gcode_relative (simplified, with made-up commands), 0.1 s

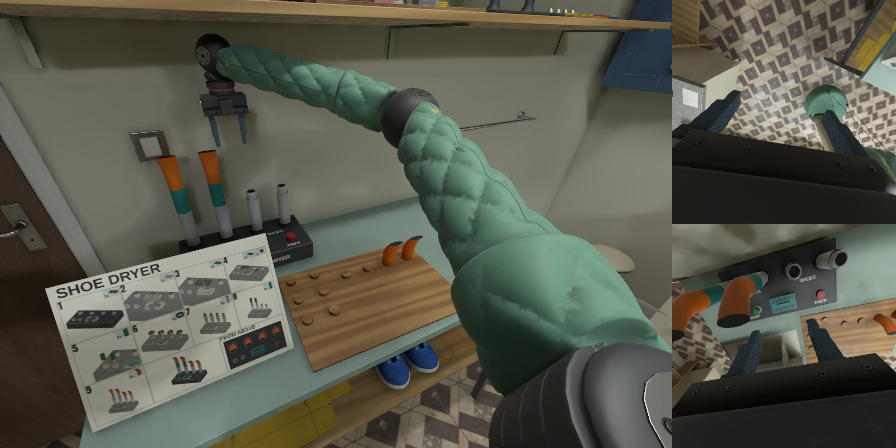R 967 -280 419, 0 0 -100, -18 -98 0, 61. L 527 692 540, 0 0 -100, 0 -100 0, 110. Base. Head -35 33. Camera 135 -47 667, 68 -49 -54, -58 -81 1

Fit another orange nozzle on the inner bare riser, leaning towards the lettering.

T1 G91 G1 X-18.7 Y-20.8 Z-5.0
